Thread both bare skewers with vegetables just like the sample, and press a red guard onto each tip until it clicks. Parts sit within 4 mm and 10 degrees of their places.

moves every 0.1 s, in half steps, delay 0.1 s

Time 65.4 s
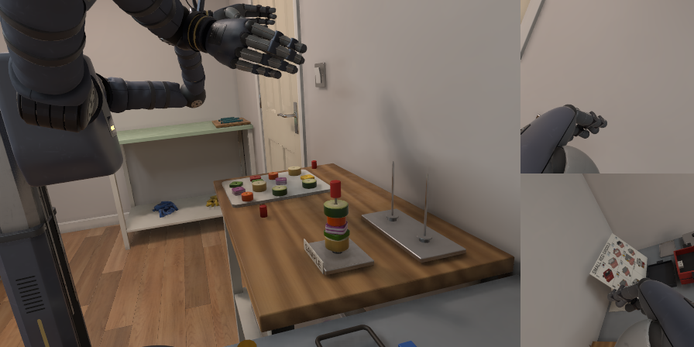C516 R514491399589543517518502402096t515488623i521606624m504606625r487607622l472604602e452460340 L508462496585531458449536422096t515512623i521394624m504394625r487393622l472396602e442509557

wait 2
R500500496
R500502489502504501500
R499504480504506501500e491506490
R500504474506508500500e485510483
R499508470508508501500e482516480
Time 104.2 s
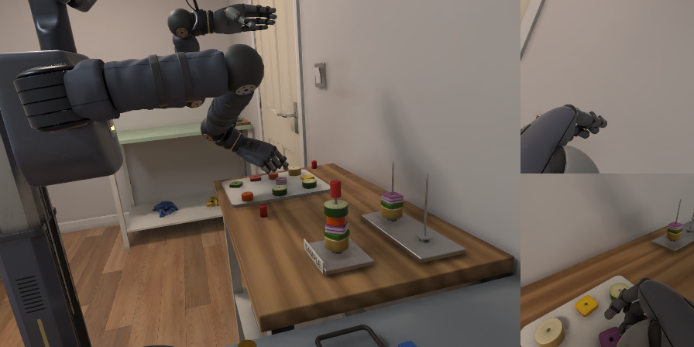C516 R509566497543576549577498436031t515515624i515578626m506543574r490541566l479539559e492496423 L508462496585531458449536422096t515512623i521394624m504394625r487393622l472396602e442509557

R486504524500494500500
R494502510
hold
hold
R505510504500498500500t500505500i500495500
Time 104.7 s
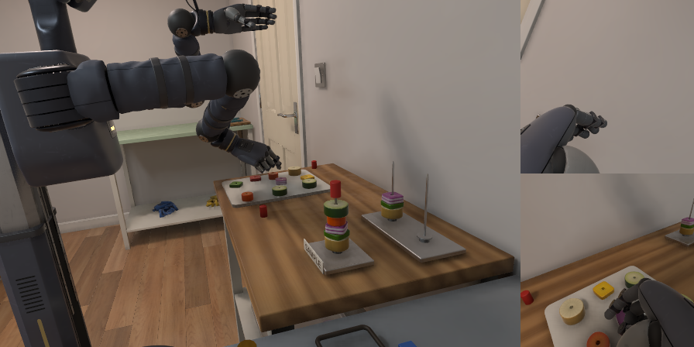C516 R505567504540575552580498440031t515515624i515578626m506543574r490541566l479539559e490497429 L508462496585531458449536422096t515512623i521394624m504394625r487393622l472396602e442509557

R510522508
R508526507i500494500
R504524506t500504500i500494500
R501520503i500494500
R500516500t500503500i500494500
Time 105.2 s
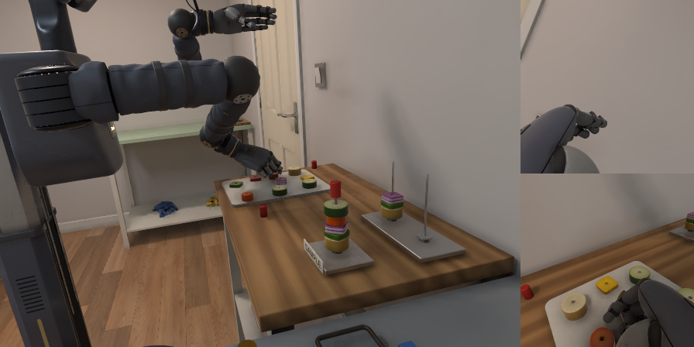C516 R506572505540575552581498441022t516520624i515572626m506543574r490541566l479539559e490500430 L508462496585531458449536422096t515512623i521394624m504394625r487393622l472396602e442509557

Rt499504500i500494500
R500502500t499504500i500494500
Rt500501500i500497499
Rt501505499i501493498m500500499r500500499l500500499
R500496500t501510498i502489497m500500497r500500497l500500497
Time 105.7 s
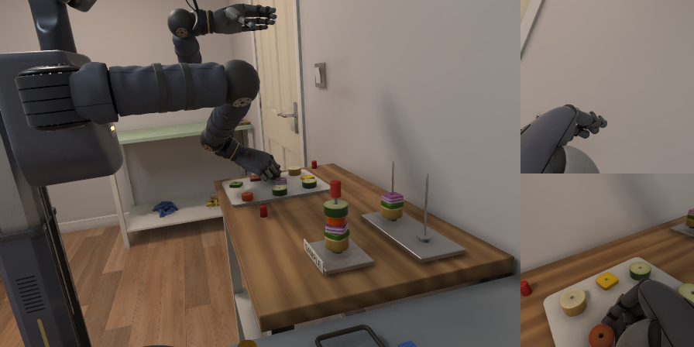C516 R506574505540575552581498441017t515523625i515566626m506543574r490541566l479539559e490502430 L508462496585531458449536422096t515512623i521394624m504394625r487393622l472396602e442509557

R500478500t500512497i501489497l501500497
R504456495t500513497i501488497m500500497r500500497
R519448469m500500497r500500497l501501498
R536448441m500500497l500500498
R548456422m500500497r500500497l500500498
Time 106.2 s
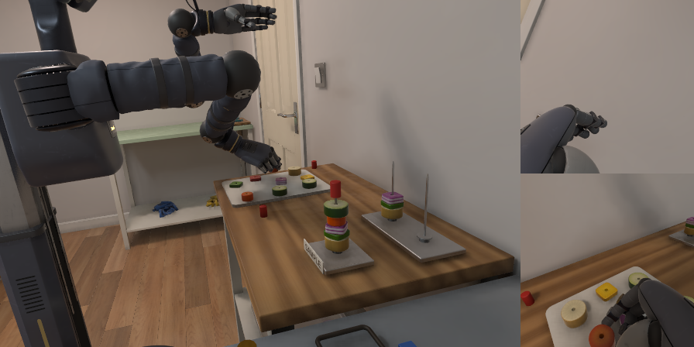C516 R508566503540575552581498441016t515524624i515565626m507544570r490540562l479539556e491496426 L508462497585531458449536422096t515512623i521394624m504394625r487393622l472396602e442509557

R551466415m500500497r500500497l500500498e513458408
R552470413e506460403
R553470416m500500497r500501497l500501498
R553472416
R554472414t501512498m500500497
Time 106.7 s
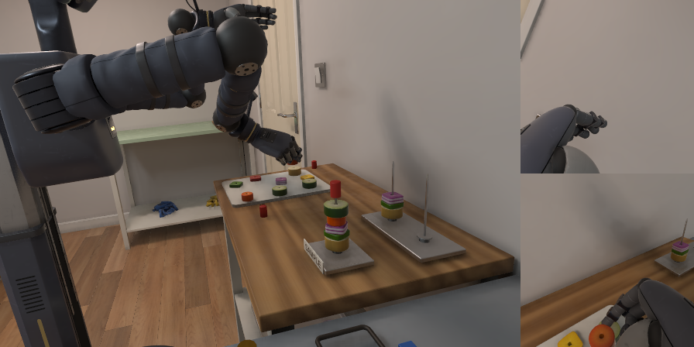C516 R522556480540575552581498441016t515524624i515565626m507544566r490541558l479540553e494486400 L508462496585531458449536422096t515512623i521394624m504394625r487393622l472396602e442509557

R552472413m500501498r499501499l500501499
R552470413e476480409
R552470413e470482413
R553470416r500501499e467488416
R553472416e465496421
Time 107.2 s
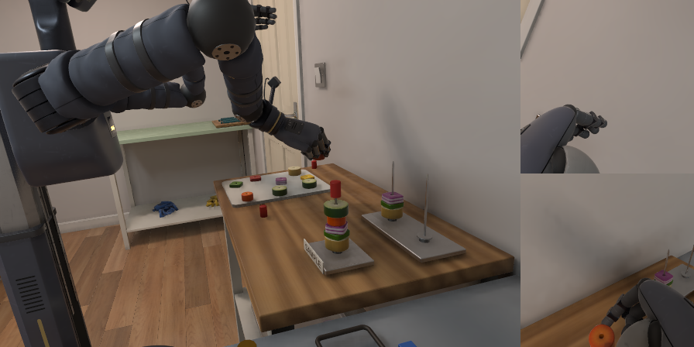C516 R537548456540575552581498441016t515524624i515565626m507545563r490542557l478541551e488480374 L508462496585531458449536422096t515512623i521394624m504394625r487393622l472396602e442509557

R554472414e464516419
R554472414e462524422
R552476413
R554480414e463522442
R554488414e466526450
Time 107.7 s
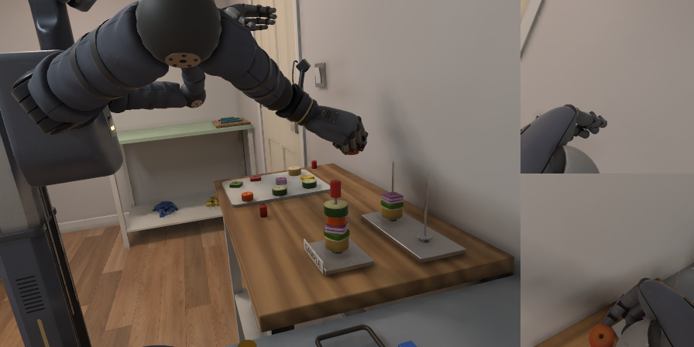C516 R552541432540575552581498441016t515524624i515565626m507545563r490542556l478541551e478483353 L508462496585531458449536422096t515512623i521394624m504394625r487393622l472396602e442509557

R549494421
R540498432
R528500453
R517502474
R506502490
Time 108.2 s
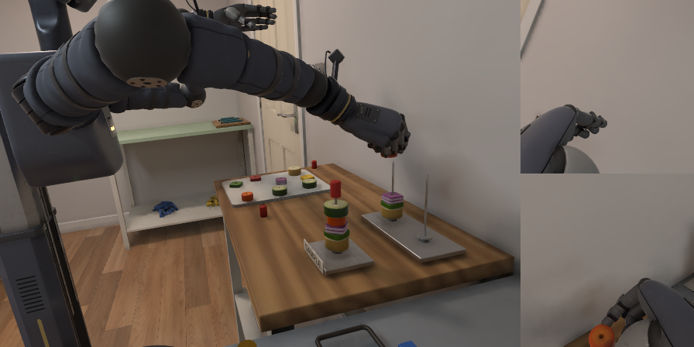C516 R564539412540575552581498441016t515524624i515565626m507545563r490542556l478541551e471488344 L508462496585531458449536422096t515512623i521394624m504394625r487393622l472396602e442509557

R501500498
hold
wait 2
R499508502
R499516502
R502522501
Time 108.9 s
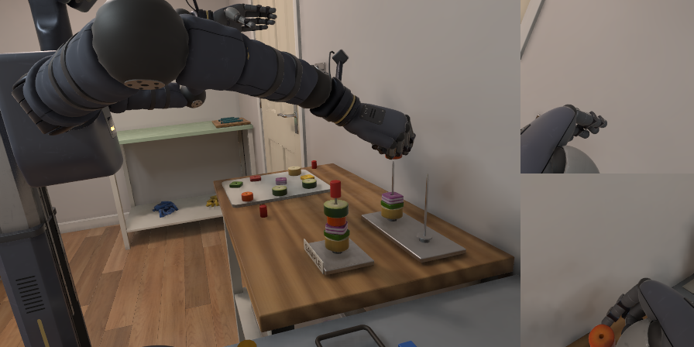C516 R565540411540575552581498441016t515524624i515565626m507545563r490542556l478541551e471489343 L508462496585531458449536422096t515512623i521394624m504394625r487393622l472396602e442509557

R500526500
R500542500
R500554500
R500558500
R500552500
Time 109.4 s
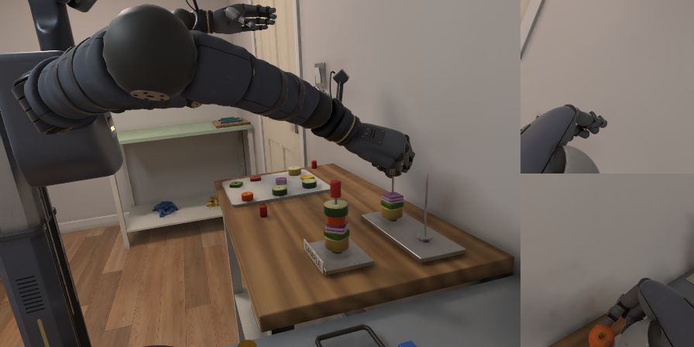C516 R565550411540575552581498441016t515524624i515565626m507545563r490542556l478541551e473492344 L508462496585531458449536422096t515512623i521394624m504394625r487393622l472396602e442509557

R500538500
R500520500
R498508499
hold
R500500500
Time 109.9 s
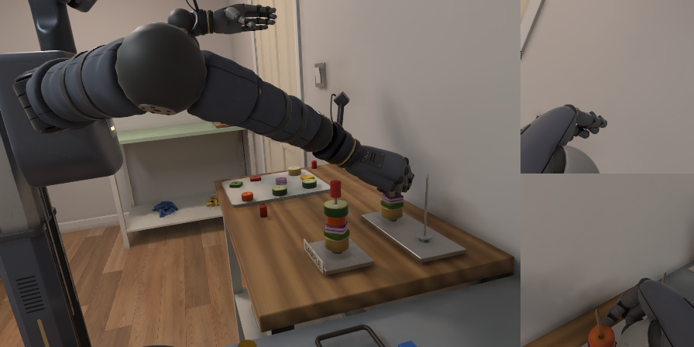C516 R565559411540575552581498441016t515524624i515565626m507545563r490542556l478541551e474496346 L508462496585531458449536422096t515512623i521394624m504394625r487393622l472396602e442509557

hold
Rt501509498i501491498
Rt500503499i500497499
R500502500t500499500i500501500
Rt500498500i500502500
R498498499t500497500i500503500
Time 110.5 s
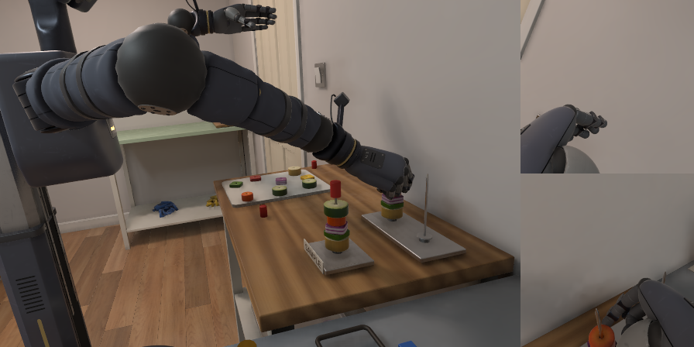C516 R565559411540575552581498441018t515523624i515566626m507545563r490542556l478541551e474496346 L508462496585531458449536422096t515512623i521394624m504394625r487393622l472396602e442509557

R491484490t500496500i500504500
R481468482t500489500i500513500m500499505r500500503l500500503
R461454489t500488500i500515500m500498507r500499504l500499503
R443450507t500492500m500498507r500498507l501498506
R435464539t500497500m499500506
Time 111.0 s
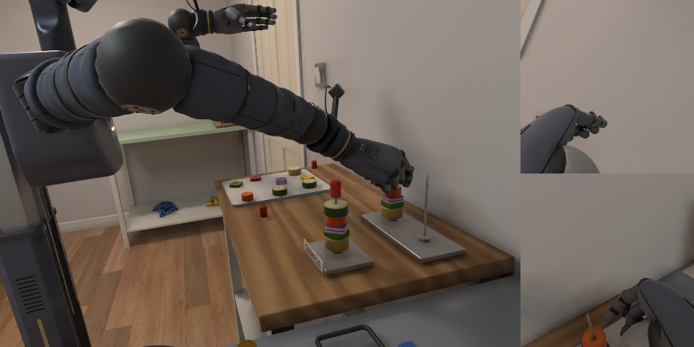C516 R560553409540575552581498441034t515513625i515579626m507543567r490542559l478541553e470495341 L508462496585531458449536422096t515512623i521394624m504394625r487393622l472396602e442509557

R433482566r500501503l500500503
R434492579m500501503r500500502l500500502
R438496581r500500502l500500502
R443502583m500500501r500499502
R448510587500500500500e553490567
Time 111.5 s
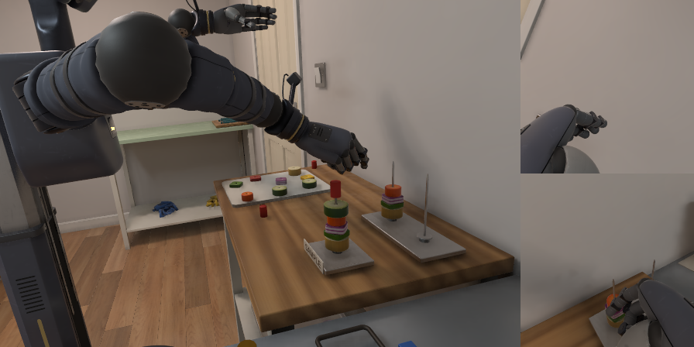C516 R542547425540575552580498441039t515509624i515584626m506543574r490541565l478539559e472493343 L508462496585531458449536422096t515512623i521394624m504394625r487393622l472396602e442509557

R457520591e556492574
R470528591e557504590
R481540591e553512593
R488544590
R490546589
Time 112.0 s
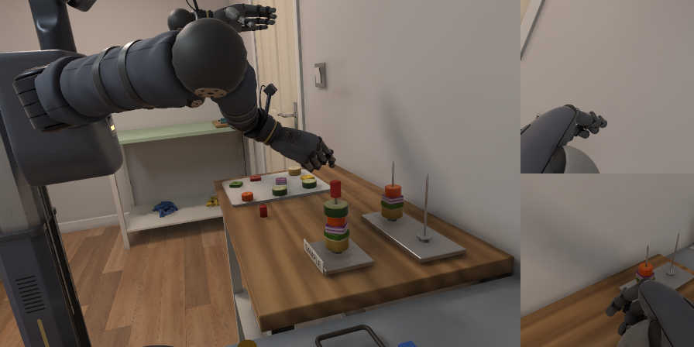C516 R532554450540575552580498440039t515510624i515584626m506543574r490540566l478539559e487493365 L508462496585531458449536422096t515512623i521394624m504394625r487393622l472396602e442509557

R491546587
R492540579
R493532566
R496522543
R497514525
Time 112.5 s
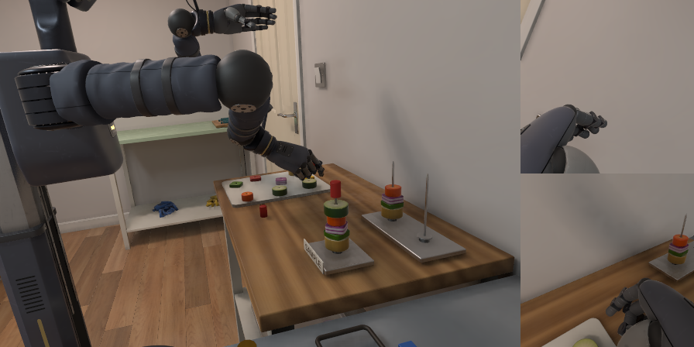C516 R530566472540576552580498441039t515510624i515584626m506543574r490540566l478539559e495502389 L508462497585531458449536422096t515512623i521394624m504394625r487393622l472396602e442509557

R497506512
R499502502
hold
hold
R504508506498500499500t500504500i500497500
R508518512i500496500
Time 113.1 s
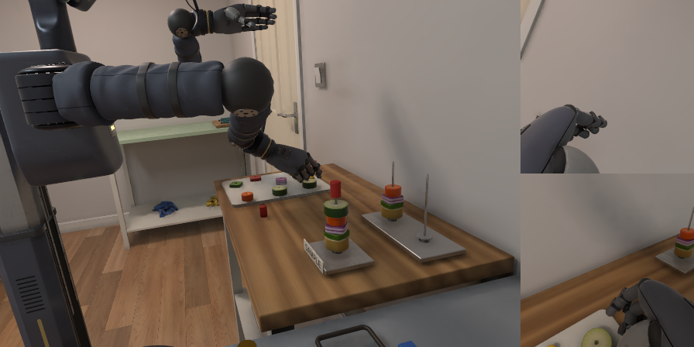C516 R529568476540575552580498441039t515510624i515584626m506543574r490540566l478539559e495503393 L508462496585531458449536422096t515512623i521394624m504394625r487393622l472396602e442509557

R506522511t500504500
R504522506t500504500i500495500
R502518501i500494500
R500512500t500504500
R500506500t500504500i500493500
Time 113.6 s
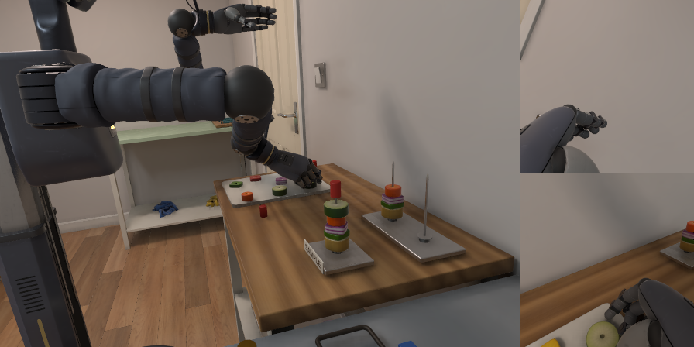C516 R531573478540576551580497441030t515515625i515577626m506543574r490540566l478539559e495507396 L508462496585531458449536422096t515512623i521394624m504394625r487393622l472396602e442509557

Rt500504500i500493500
Rt500504500i500493500
Rt500502499i500497499
R500496500t500506499i501493498m500500499r500500499l501500499
R500478500t500511498i501489497m500500497r500500497l501500497
